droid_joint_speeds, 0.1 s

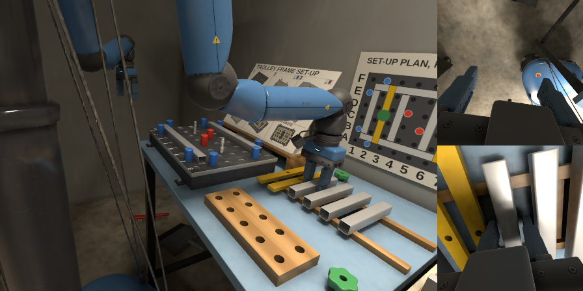R joints 34 3 88 0 -91 -10, 389 -424 29, 0 0 -100, -41 -91 0, 37. L joints 35 13 94 0 -107 -35, 433 464 132, 0 0 -100, 0 -100 0, 94. Torso joints 832. Base. Camera -244 -519 331, 78 52 -34, 58 -81 9

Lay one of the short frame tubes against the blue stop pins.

[0.00, 0.00, 0.00, 0.00, 0.00, 0.00, 0.85, 0.00, 0.00, 0.00, 0.00, 0.00, 0.00, 0.00, 0.000, 0.000, 0.000, 0.00]
